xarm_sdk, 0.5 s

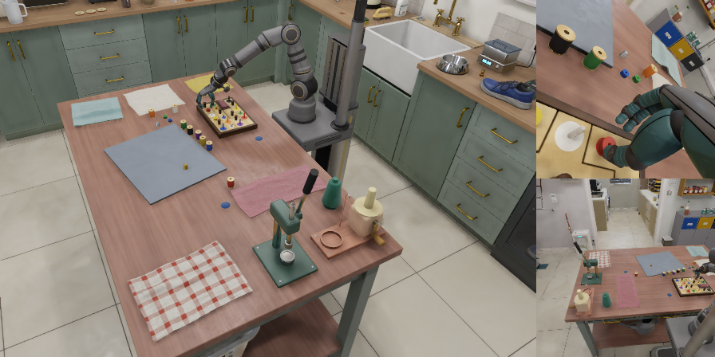R 488 -177 59, 0 -3 -100, 92 -38 1, 28, tips 13 20 104, 20 60 105, 5 60 105. Base. Camera 1108 1440 1084, -39 -65 -65, -87 49 4
arm.set_servo_cartesian([487.7, -177.2, 59.2, 179.6, 1.7, 67.4])
arm.set_gripper_position(290)
arm.move_thumb(12.6, 19.5, 104.3)
arm.move_index(19.8, 59.5, 104.9)
arm.move_middle(5.0, 59.8, 105.3)
base.move(0.0, 0.0, 0.0)

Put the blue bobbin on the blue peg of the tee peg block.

arm.set_servo_cartesian([597.6, -202.1, 67.3, 179.8, 0.8, 67.5])
arm.set_gripper_position(301)
arm.move_thumb(12.5, 19.1, 104.3)
arm.move_index(19.8, 59.8, 104.9)
arm.move_middle(5.0, 60.0, 105.3)
